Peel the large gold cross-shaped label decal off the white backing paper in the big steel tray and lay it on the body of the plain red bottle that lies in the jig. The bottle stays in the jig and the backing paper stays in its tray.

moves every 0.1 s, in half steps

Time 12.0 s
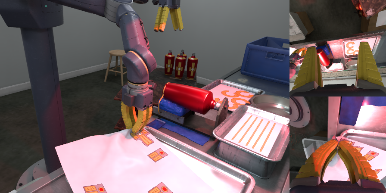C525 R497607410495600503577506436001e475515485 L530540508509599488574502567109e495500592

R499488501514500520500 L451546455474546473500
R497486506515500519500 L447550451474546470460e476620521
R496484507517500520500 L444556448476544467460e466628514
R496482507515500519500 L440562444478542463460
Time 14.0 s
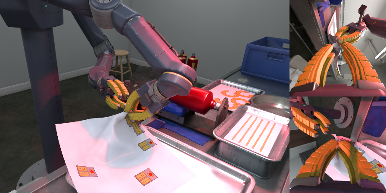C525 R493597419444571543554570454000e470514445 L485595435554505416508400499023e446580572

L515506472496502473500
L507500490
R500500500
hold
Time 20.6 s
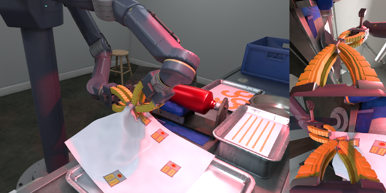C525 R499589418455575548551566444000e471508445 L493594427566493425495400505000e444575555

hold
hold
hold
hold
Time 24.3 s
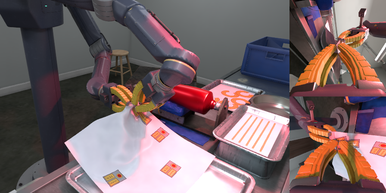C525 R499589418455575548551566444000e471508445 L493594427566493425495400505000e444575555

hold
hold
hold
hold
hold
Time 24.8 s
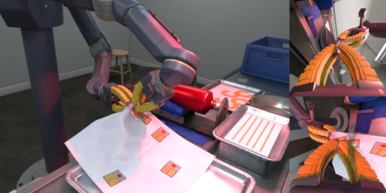C525 R499589418455575548551566444000e471508445 L493594427566493425495400505000e444575555

hold
hold
hold
hold
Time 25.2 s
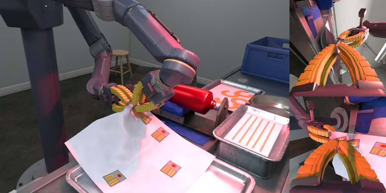C525 R499589418455575548551566444000e471508445 L493594427566493425495400505000e444575555

hold
hold
hold
hold
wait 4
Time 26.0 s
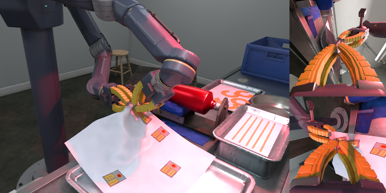C525 R499589418455575548551566444000e471508445 L493594427566493425495400505000e444575555

hold
hold
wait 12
R500494500494500494500 L503504497506502506500
R501488499489498486500 L503508494508502511500
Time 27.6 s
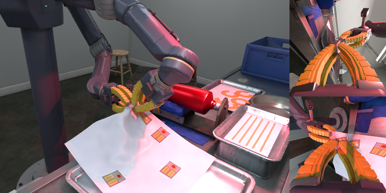C525 R499589417457577547552564443000e472507447 L493594427565495424496400503000e444575555

R504482499486496483500 L503508494510502513500
R506480494485496484500 L502510490510502513500
R507478493485496484500 L506512489511502514500
R509474494485496484500 L503514489510504516500
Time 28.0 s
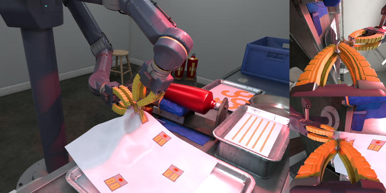C525 R501584417466586538560551439000e476501461 L494596425564507424506400496000e446573554

R509472492485496484500 L504514487508504514500
R510470490485496484500 L507514485510502513500
R511470489486496486500 L506514483511502514500
R513470487486496486500 L505512482511502514500
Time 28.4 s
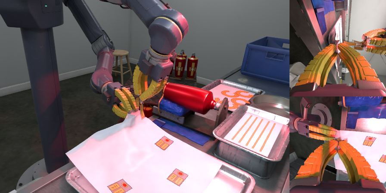C525 R503577414477594526568535435000e478497471 L495600422561520423517402488000e448570551

R513470487486496486500 L506512483511502514500
R514470489485496484500 L507512485511502514500e524466479
R514474489485496484500 L507512485510502513500e529460481
R513478487483494486500 L507510485508502514500e527460479
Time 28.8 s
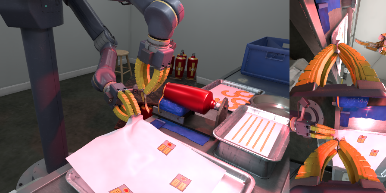C525 R506571412487598514573519434000e478495479 L496602418557531424526405481000e452563547

R511480489485496487500 L506510489510502516500
R511482492486496486500 L504508490511504514500
R510486490485496484500 L503506489511504514500
R507488493485496487500 L503504492510502513500e521462482
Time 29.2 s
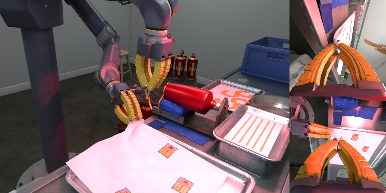C525 R508567409498600503576504436000e478495486 L497604416552542426535410473000e456556543

R504492496490498493500 L503502497506500509500
hold
hold
hold
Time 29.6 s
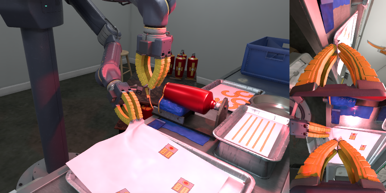C525 R509567409500600500577500436000e478496489 L497604416551545426537412472000e458553542

hold
hold
hold
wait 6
Re501486499
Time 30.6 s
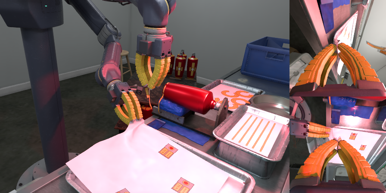C525 R509567409500600500577500436000e478496489 L497604416551545426537412472000e458553542

Re501464496
R500500500e502450490
Re500444486
R500500500e499444484
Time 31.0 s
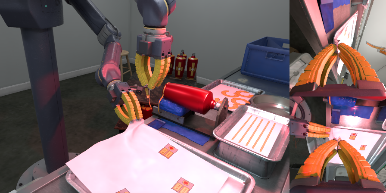C525 R508567409500600500577500436000e478487487 L497604416551545426537412472000e458553542

Re497444483
Re496444479
R500494500500502497500e493444482 L500500500500500500520
R503482503497506491500e493450496
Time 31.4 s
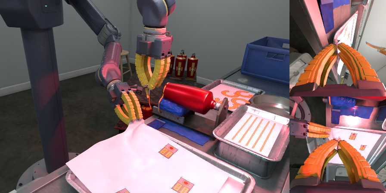C525 R508567409500600500576500436000e477475483 L497604416551545426537412472000e458553542

R506470503496510487500e493458513
R510464507496514484500 L499498501
R514462509496514484500 L496496507
R521458513496514484500 L490492515
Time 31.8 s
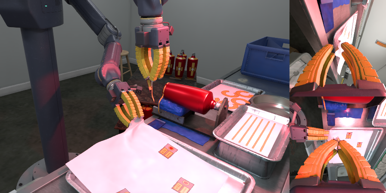C525 R511559410511599496570490429000e475467487 L497603416551545426537412472021e458553543

R528458517497514486500 L485488525
R538458525499512484500 L483480534
R546462530499512484500 L481476544
R556466535499512484500 L482472553
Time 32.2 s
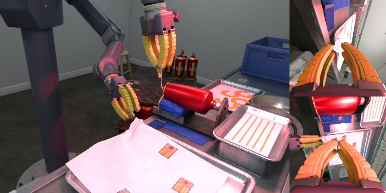C525 R517552414520598493562482424000e473462493 L494600422551545426537412472021e462556552

R562476538499512484500 L486472563e533504568
R564486541499514484500 L490470573
R566494542499514482500e494500528 L495468581
R560504539499512482500e493488515 L500466586
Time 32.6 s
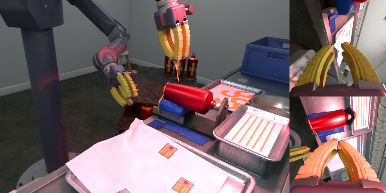C525 R532547423532594489550474418000e472461500 L491593439551545426538412472021e469557568

R555510536500512483500e494484506 L504466588
R549514533500512483500e496488504 L506468586
R542520529500512483500e497492503 L507470582
R534522523500512483500e499498501 L510474574
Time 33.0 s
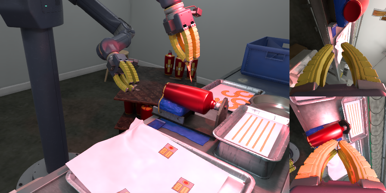C525 R543550430542590486539468414000e471459501 L492586457551545426537412472021e475555586

R527520519502512482500e500502503 L512478567
R522520517502510482500e500502503 L509480558
R515518513502508484500 L508484545
R507510504 L504492524
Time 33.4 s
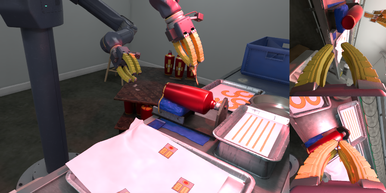C525 R548554434552584483528465411000e471459501 L494581470551545426537412472021e477552599

hold
hold
R500500500
hold
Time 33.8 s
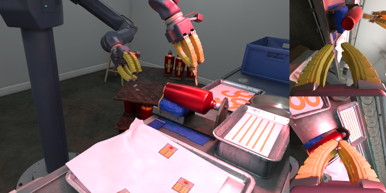C525 R548555434553583483527465411000e471460501 L494581471551545426537412472021e477552600

hold
hold
hold
hold
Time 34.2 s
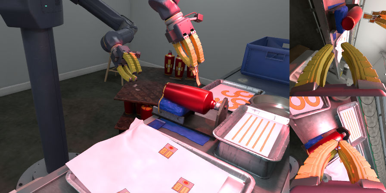C525 R548555434553583483528465411000e471460501 L494581471551545426537412472021e477552600

R500500500500502500500
hold
hold
hold
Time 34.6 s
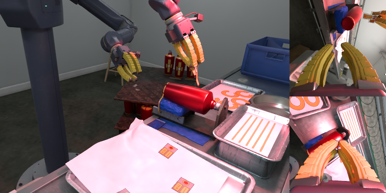C525 R548555434552583483527465410000e471460502 L494581471551545426537412472021e477552600

hold
hold
hold
hold
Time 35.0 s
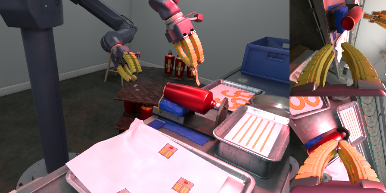C525 R548555434552583483527465410000e471460502 L494581471551545426537412472021e477552600

hold
hold
hold
hold
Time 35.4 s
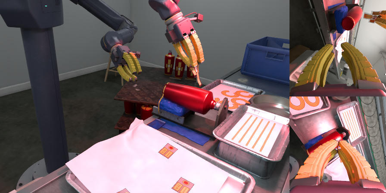C525 R548555434552583483527465410000e471460502 L494581471551545426537412472021e477552600

hold
hold
hold
hold
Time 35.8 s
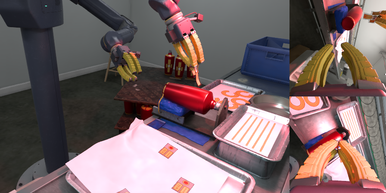C525 R548555434552583483527465410000e471460502 L494581471551545426537412472021e477552600

hold
hold
hold
Re499490490
Re497480480
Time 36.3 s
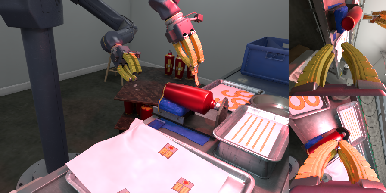C525 R548555434552583483527464410000e471459501 L494581471551545426537412472021e477552600

Re498474475
R504500499
R511498495e502496482
R516504493e505504482
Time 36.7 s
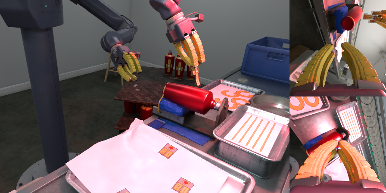C525 R549555434552583483527464410000e471456497 L494581471551545426537412472021e477552600

R514510492
R507516496
R499516501497500497500
R490520507
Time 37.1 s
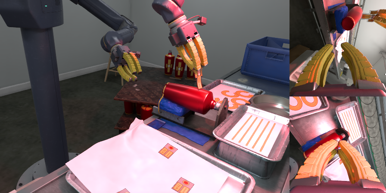C525 R551557433553583482526464411000e472458495 L494581471551545426537412472021e477552600

R483524514499500496500
R479528515497500494500
R477530517496500496500
R480532517497500497500
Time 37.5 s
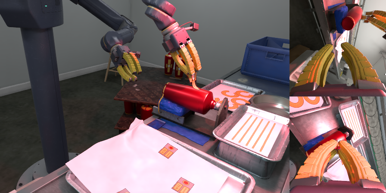C525 R547563436555581480526461411000e472461500 L494581471551545426537412472021e477552600

R481534512497500497500e501524524
R483530511497500497500e501518513
R487526510e501510504
R490522507e501508501
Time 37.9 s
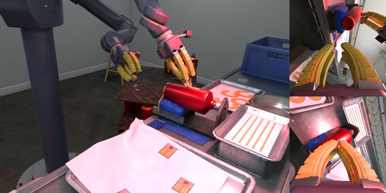C525 R543570438557579479525459412000e472465503 L494581471551545426537412472021e477552600

R494516506
R497508506
hold
R500500500
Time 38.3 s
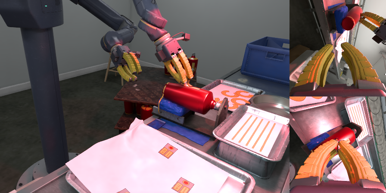C525 R542572439557580479525459412000e473466504 L494581471551545426537412472021e477552600

hold
hold
R500500500
hold
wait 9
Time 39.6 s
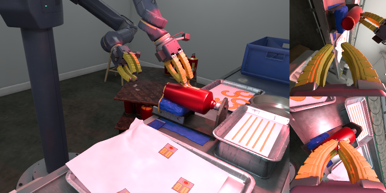C525 R542572439557580479525459412000e473466504 L494581471551545426537412472021e477552600

hold
hold
hold
hold
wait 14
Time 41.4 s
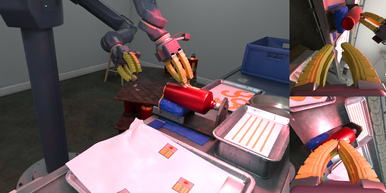C525 R542572439557580479525459412000e473466504 L494581471551545426537412472021e477552600

hold
hold
hold
hold
hold
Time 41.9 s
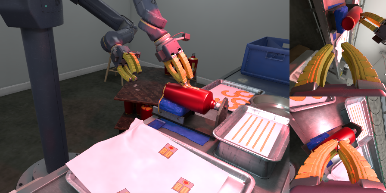C525 R542572439557580479525459412000e473466504 L494581471551545426537412472021e477552600

hold
hold
hold
hold
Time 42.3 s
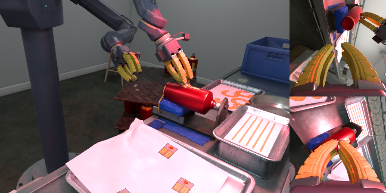C525 R542572439557580479525459412000e473466504 L494581471551545426537412472021e477552600

hold
hold
hold
hold
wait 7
